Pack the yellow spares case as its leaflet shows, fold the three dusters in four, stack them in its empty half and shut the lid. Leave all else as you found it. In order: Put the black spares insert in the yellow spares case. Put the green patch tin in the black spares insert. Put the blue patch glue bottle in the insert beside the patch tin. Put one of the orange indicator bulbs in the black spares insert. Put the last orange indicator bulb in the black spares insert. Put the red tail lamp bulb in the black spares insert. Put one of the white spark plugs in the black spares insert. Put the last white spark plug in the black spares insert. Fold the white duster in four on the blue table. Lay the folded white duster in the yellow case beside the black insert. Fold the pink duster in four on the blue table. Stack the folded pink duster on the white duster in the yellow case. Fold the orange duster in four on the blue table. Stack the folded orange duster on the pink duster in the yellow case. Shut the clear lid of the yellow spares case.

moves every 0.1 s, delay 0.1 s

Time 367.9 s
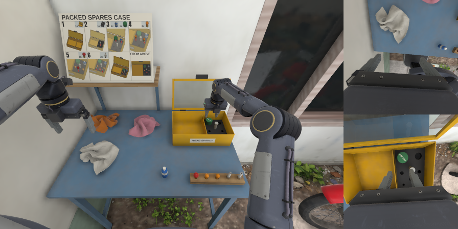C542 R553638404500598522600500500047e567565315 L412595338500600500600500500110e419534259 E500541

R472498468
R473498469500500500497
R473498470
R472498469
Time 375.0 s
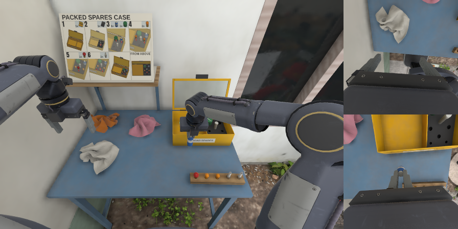C542 R523627362500598522600500501013e562540288 L412595338500600500600500500110e420534260 E500541

R529493525
R531498528
R531500529
R531501529
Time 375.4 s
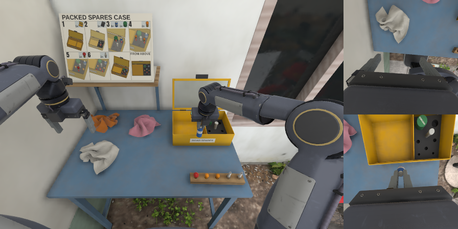C542 R536625374500598522600500501013e566543293 L412595338500600500600500500110e420534260 E500541

R531501529e509515519
R530500528
R531500529
R531500529500500500500
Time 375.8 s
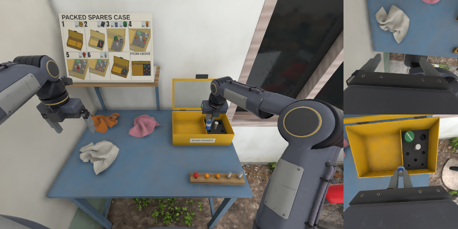C542 R550626388500598522600500501013e569550301 L412595338500600500600500500110e420534260 E500541

R530500528
R530500528
R531500529
R531501529
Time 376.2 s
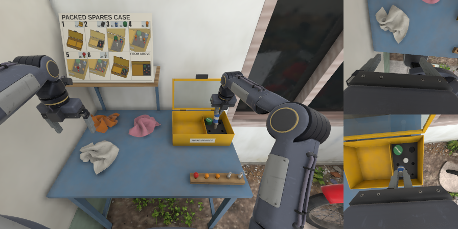C542 R564626401500598521600500501013e571560310 L412595338500600500600500500110e420534260 E500541

R530501528
R528501527
R518508521
R506516514
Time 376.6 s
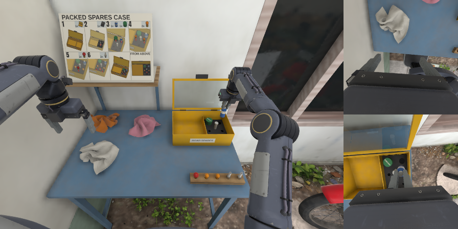C542 R575629412499598521600501501013e569575321 L412595338500600500600500500110e419534259 E500541

R501519511
R500519509
R499517505
R500514501
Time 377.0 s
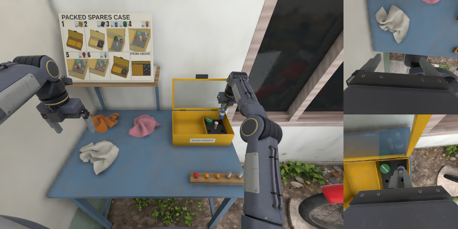C542 R575637417500598522600500501013e568584325 L412595338500600500600500500110e419534259 E500541

R500512499
R500512499
R500513499
R500512498
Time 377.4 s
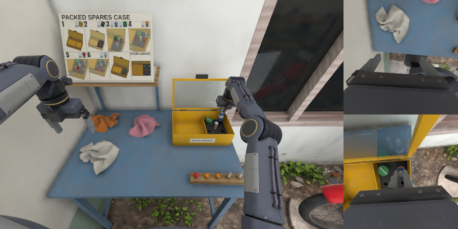C542 R575643417500598522600500501013e569584326 L412595338500600500600500500110e419534259 E500541

R500509498
R500505499
R500502499
hold
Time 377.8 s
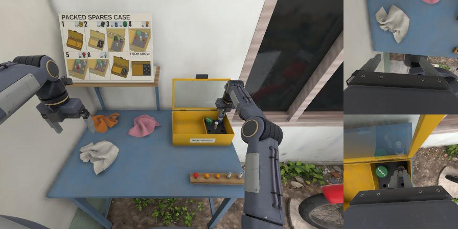C542 R575646417500598522600500501013e569585325 L412595338500600500600500500110e419534259 E500541

hold
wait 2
R499499498
hold
hold
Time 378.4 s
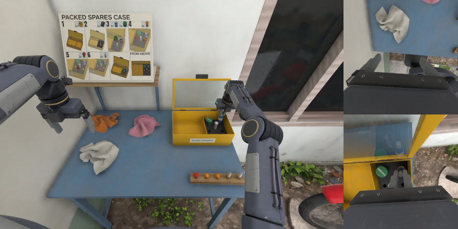C542 R575646417500598522600500501013e569584325 L412595338500600500600500500110e419534259 E500541

hold
R499500498
R499501498500501500500
hold
R500501499
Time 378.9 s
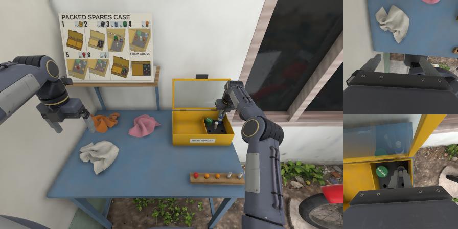C542 R574647416500598522600500500013e569584325 L412595338500600500600500500110e419534259 E500541

R500502499
R500503498
R500503498
R500503499
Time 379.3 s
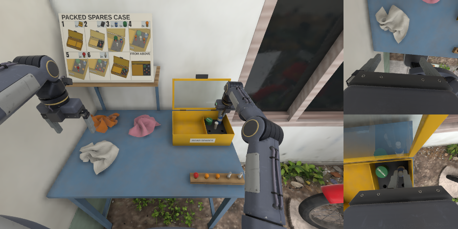C542 R574648416500598522600500500013e570584325 L412595338500600500600500500110e419534259 E500541

R500504499
R500503498
R500501498
hold
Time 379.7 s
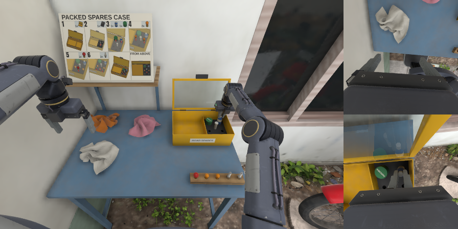C542 R574650416500598522600500500013e570584325 L412595338500600500600500500110e419534259 E500541

hold
R500502499
R500504499
R500504499
R501503498
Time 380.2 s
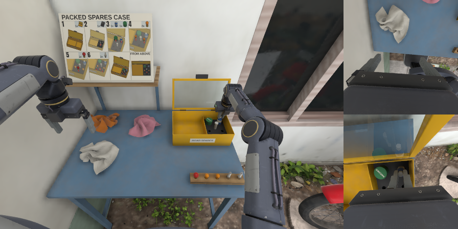C542 R574651417500598522600500500013e570585326 L412595338500600500600500500110e419534259 E500541

R501504498
R500504499
hold
hold
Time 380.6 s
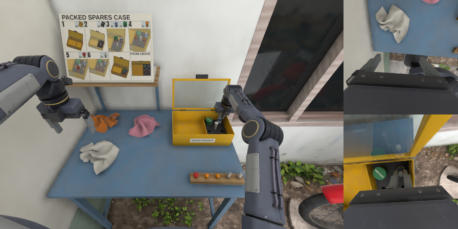C542 R575652417500598522600500500013e570586326 L412595338500600500600500500110e420534260 E500541

R500501499500500500510
R500500499500500500506
hold
hold
hold
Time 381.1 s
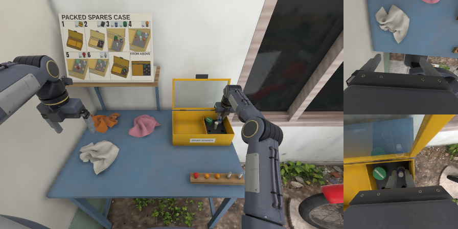C542 R574653417500598522600500500019e570586326 L412595338500600500600500500110e419534259 E500541

R500498498
hold
hold
hold
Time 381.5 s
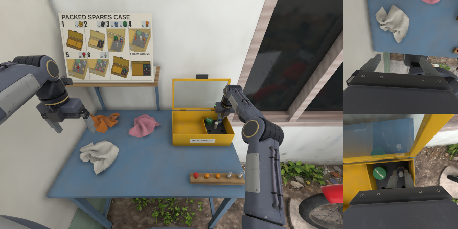C542 R574652416500598522600500500019e570585325 L412595338500600500600500500110e419534259 E500541

R499491499
R499482498
R499478498
R499479496499501500503
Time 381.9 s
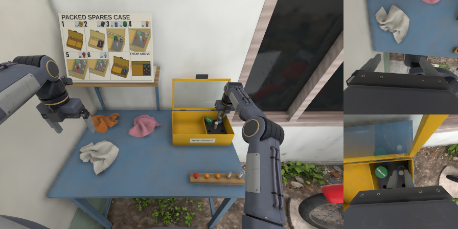C542 R574646416500598522600500500019e569583325 L412595338500600500600500500110e419534259 E500541

R497480486498505501500
R495482474498510502505
R494483468497512503500
R492483467497513503500
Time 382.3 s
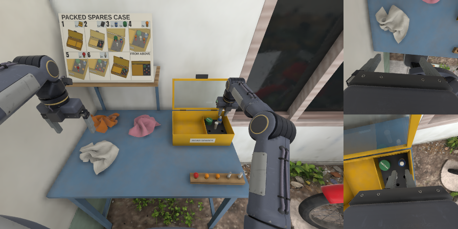C542 R572638407500598519599502487024e571571318 L412595338500600500600500500110e419534259 E500541

R489491467497515502500
R487499465497517502503e503474479
R486502465498517502500
R485502464498518502500
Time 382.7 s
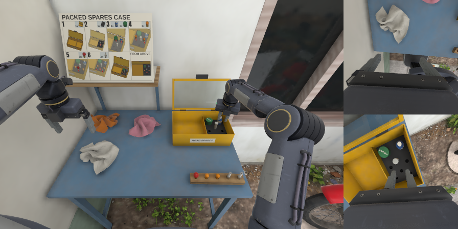C542 R567637393501599515593504463027e572558308 L412595338500600500600500500110e419534260 E500541

R484502464498518502500
R486502465498518502500
R486502466498517502500
R485502466498517501503
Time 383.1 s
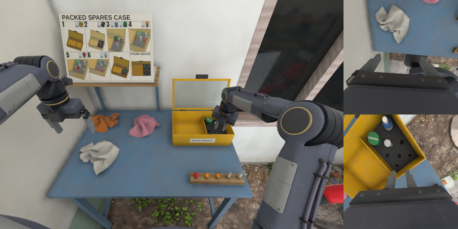C542 R560638378502599512579505439027e570549299 L412595338500600500600500500110e419534260 E500541

R485502465497518501500
R485502465498518502505
R485502465498517502500
R485502464498517502506
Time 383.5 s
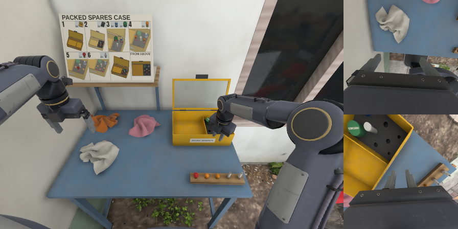C542 R553640362503600508560505420032e568543291 L412595338500600500600500500110e420534260 E500541

R485502465498518502500
R485502465498518502500
R485502465498517501500
R486502465498517501500
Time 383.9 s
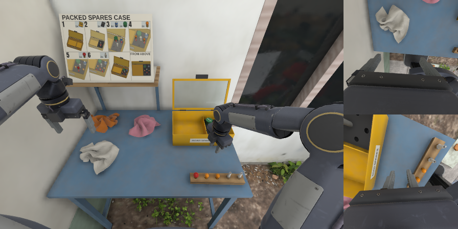C542 R547641347503600505536504407033e566538283 L412595338500600500600500500110e420534260 E500541

R485502465498518502503
R485502466498518502500
R485503466497518502500
R486506467498517502500
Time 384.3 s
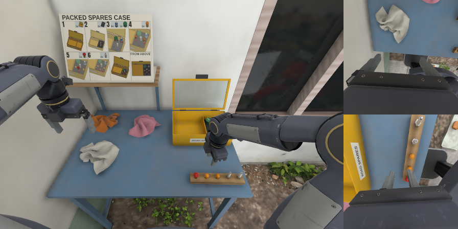C542 R540642333501600501509501400036e565535276 L412595338500600500600500500110e420534260 E500541

R491520479499510501500
R497533493
R500525499
R501508499
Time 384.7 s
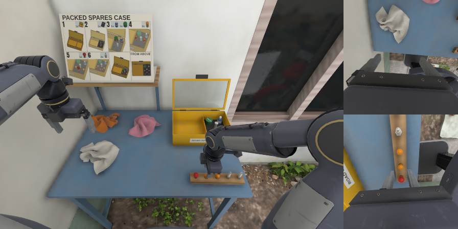C542 R537652327500600500500500400036e562536280 L412595338500600500600500500110e420534260 E500541

hold
hold
hold
hold
R500500500
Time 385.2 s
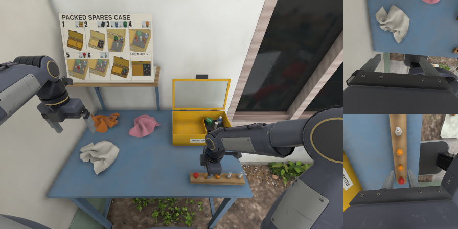C542 R538652327500600500500500400036e562536280 L412595338500600500600500500110e420534260 E500541

hold
hold
hold
R501502500
R501505500500500500497
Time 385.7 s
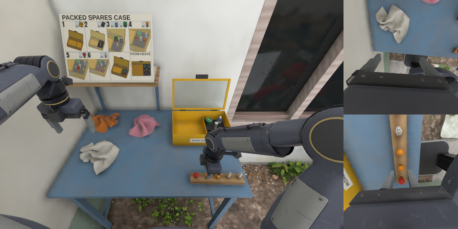C542 R538653328500600500501500400036e562536281 L412595338500600500600500500110e420534260 E500541

R501508499
R502511499
R502512499
R502512499500500501500
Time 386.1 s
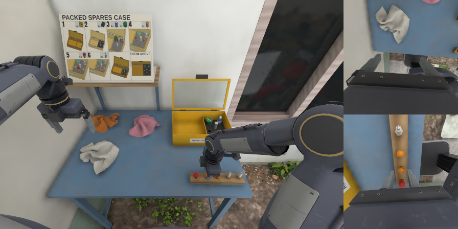C542 R538658328500600500501500400033e561538284 L412595338500600500600500500110e420534260 E500541

R502511499
R501511499500500500497e501505509
R501509499e501505508
R501505500e499502505
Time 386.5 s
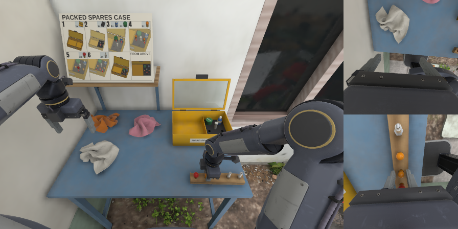C542 R539662328500600499501499400030e561539288 L412595338500600500600500500110e420534260 E500541

hold
R500500499
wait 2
R500500499500500500496
hold
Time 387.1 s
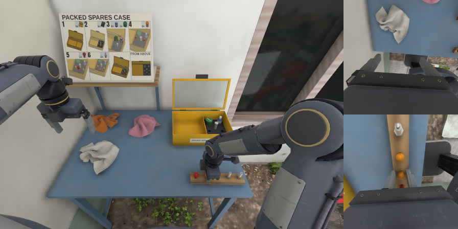C542 R539663328500600499501499400030e560540289 L412595338500600500600500500110e420534260 E500541

hold
R501499500501500500496
R501499500501500500496
R500499499500500500496
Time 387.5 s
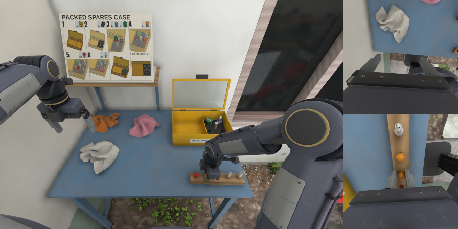C542 R539663328500600500500500400022e560540288 L412595338500600500600500500110e420534260 E500541

R500500499500500500496
R500500499500500500496
hold
R501500499500500500496
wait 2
R500493499
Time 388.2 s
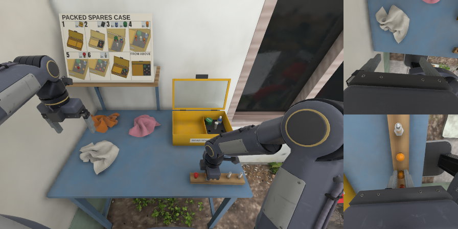C542 R539663328500600500500500400018e560540289 L412595338500600500600500500110e420534260 E500541

R500487499
R500484499500500501500
R501484500
R505481506
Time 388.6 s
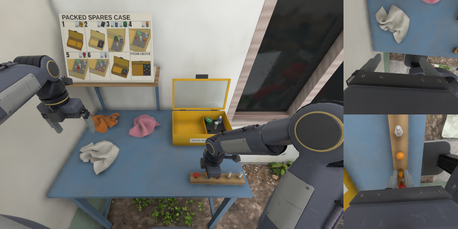C542 R539658328499600500500500400018e563538283 L412595338500600500600500500110e420534260 E500541

R509478513
R511477516
R511478516
R511477517
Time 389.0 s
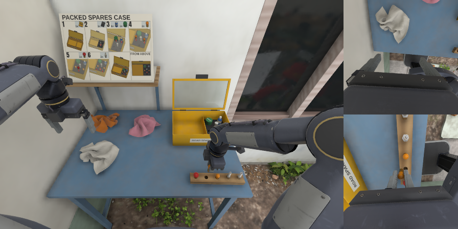C542 R542648334499600500500500400018e566537280 L412595338500600500600500500110e420534260 E500541

R511478518
R513485522
R516492528
R518495532
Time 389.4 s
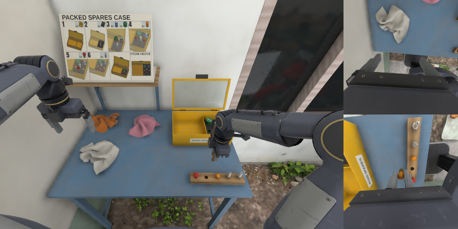C542 R548640343499600500501500400018e566538282 L412595338500600500600500500110e420534260 E500541

R517495531
R517494531
R517494531
R517495530
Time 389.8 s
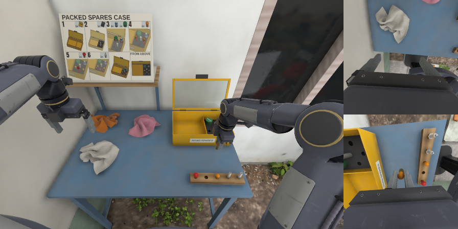C542 R555638357499600500501500400018e566542290 L412595338500600500600500500110e420534260 E500541

R517495531
R517495531
R517495531
R516497531
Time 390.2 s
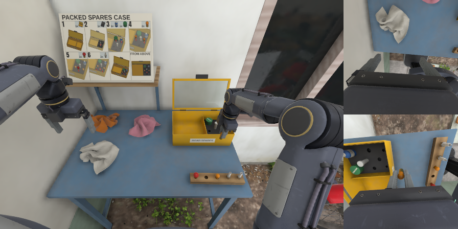C542 R563636371499600500501500400018e567548300 L412595338500600500600500500110e420534260 E500541

R516500532
R516502533
R516503533
R516503534
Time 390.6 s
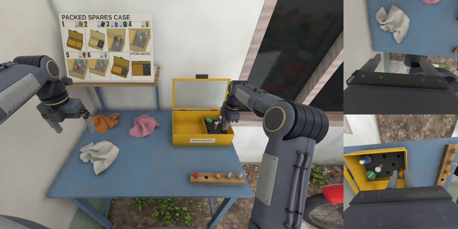C542 R570636386499600500501500400018e567560311 L412595338500600500600500500110e420534260 E500541

R515503532
R510509521
R504516510
R501518505
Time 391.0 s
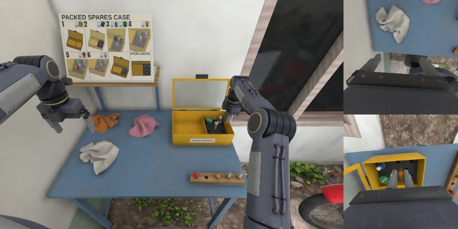C542 R575640397499600499501499400018e566572320 L412595338500600500600500500110e419534259 E500541

R501518504
R501516502
R501512500
R500510499
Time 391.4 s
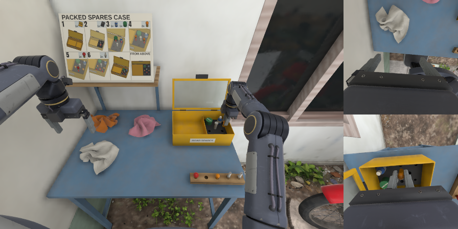C542 R576648399499600500501500400018e567575322 L412595338500600500600500500110e419534259 E500541

R500511499
R500511499
R500510499
R500507499
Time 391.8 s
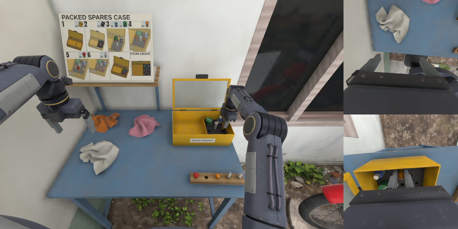C542 R576653399499600500501500400018e567577323 L412595338500600500600500500110e419534259 E500541

R500505499
hold
hold
hold
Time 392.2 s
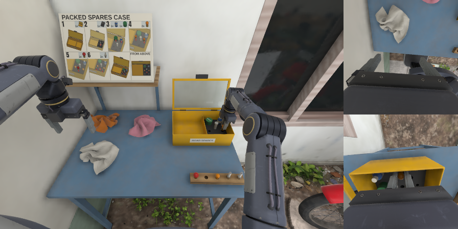C542 R576655399499600500501500400018e567578323 L412595338500600500600500500110e419534259 E500541

hold
hold
R500499498
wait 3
R500499499500500499500
R501500499
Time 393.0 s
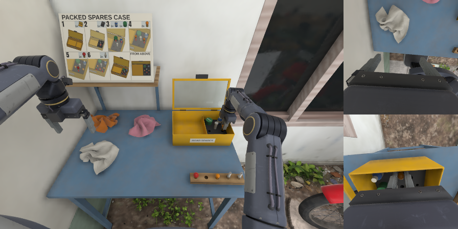C542 R576655399499600500501500400018e567577323 L412595338500600500600500500110e419534259 E500541

R501501499
R501502499
R501502499
R501503499
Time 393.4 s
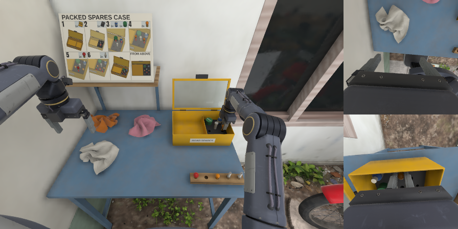C542 R576656399500600500501500400018e567578323 L412595338500600500600500500110e419534259 E500541

R500504499
R500505499
R500504499500501499500
R500504499
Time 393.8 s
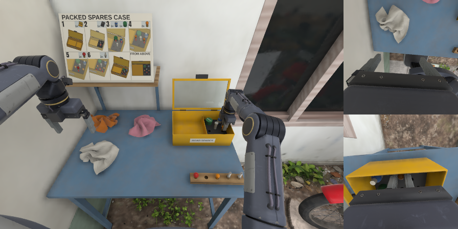C542 R576658399500600500501500400018e567578324 L412595338500600500600500500110e419534259 E500541

R500503498500500500500
hold
hold
R500501498
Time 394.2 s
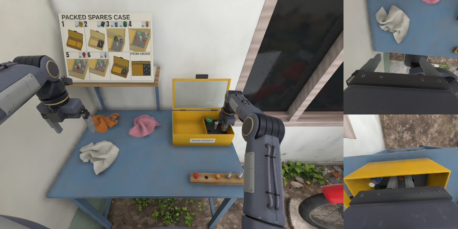C542 R576659399500600500500500400018e567578323 L412595338500600500600500500110e419534259 E500541

R500503498
R500505498
R500505498
R500505498
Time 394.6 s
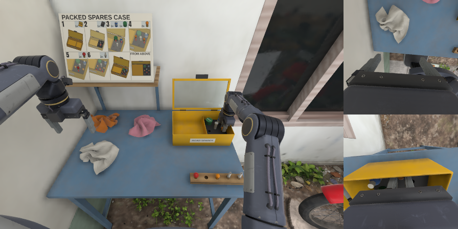C542 R576661399501600500500500400018e567579324 L412595338500600500600500500110e419534259 E500541

R500505498
hold
hold
R500501498
R500502498
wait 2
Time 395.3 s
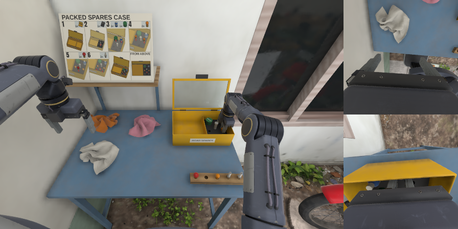C542 R576662399501600501500501400018e567580324 L412595338500600500600500500110e420534260 E500541

R500501499499500500510
R500499499499500500509
hold
hold
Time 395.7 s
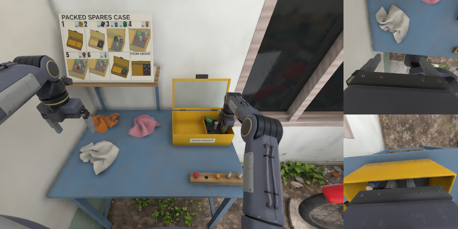C542 R576662399501600500500500400028e567580324 L412595338500600500600500500110e419534259 E500541

hold
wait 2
R500490499
R500480499
R500476499
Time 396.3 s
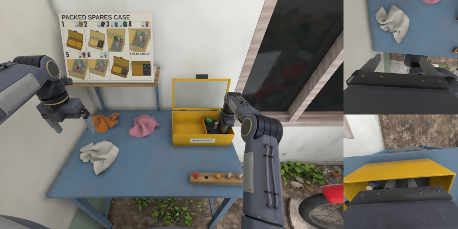C542 R576659399501600499500499400027e566579324 L412595338500600500600500500110e419534259 E500541

R499478498
R497477494e502488493
R496474489500500500503
R496474487
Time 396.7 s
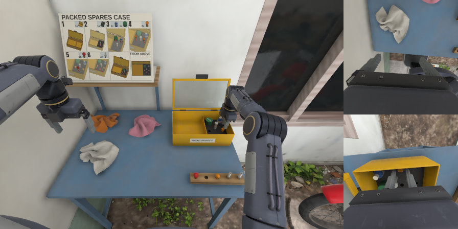C542 R575649397501600500500500400027e567572320 L412595338500600500600500500110e419534259 E500541

R495475486500500500504
R491484477
R487493466
R486497462
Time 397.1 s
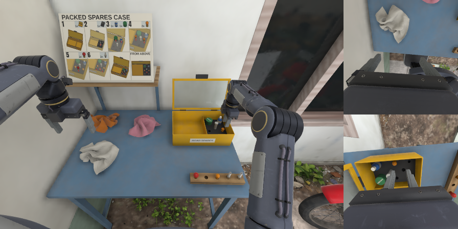C542 R572641389501600500500500400031e567560311 L412595338500600500600500500110e419534259 E500541

R485497462
R485497462
R486498462
R487501462
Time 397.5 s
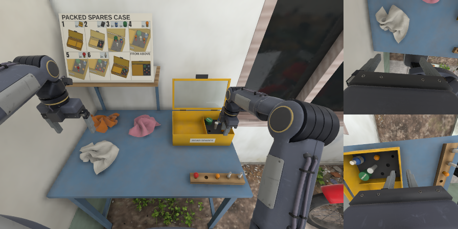C542 R565640373501600500500500400031e567548299 L412595338500600500600500500110e420534260 E500541

R488504461
R489506461
R488506461
R488506461
